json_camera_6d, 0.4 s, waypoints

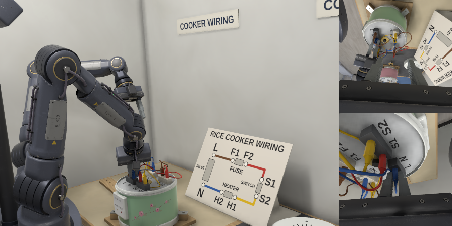R -126 206 1267, -7 73 68, -96 12 -23, 10. L -129 14 1385, 34 89 -31, 83 -13 55, 51. Base. Camera 606, -7 -98 -17
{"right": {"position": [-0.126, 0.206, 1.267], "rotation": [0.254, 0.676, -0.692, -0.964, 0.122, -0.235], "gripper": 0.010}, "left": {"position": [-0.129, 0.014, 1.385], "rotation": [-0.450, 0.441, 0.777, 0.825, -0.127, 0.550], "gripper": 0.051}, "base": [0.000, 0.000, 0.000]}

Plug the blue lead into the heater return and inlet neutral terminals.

{"right": {"position": [-0.126, 0.215, 1.268], "rotation": [0.254, 0.671, -0.696, -0.964, 0.123, -0.234], "gripper": 0.000}, "left": {"position": [-0.129, 0.014, 1.385], "rotation": [-0.450, 0.441, 0.777, 0.825, -0.127, 0.550], "gripper": 0.051}, "base": [0.000, 0.000, 0.000]}
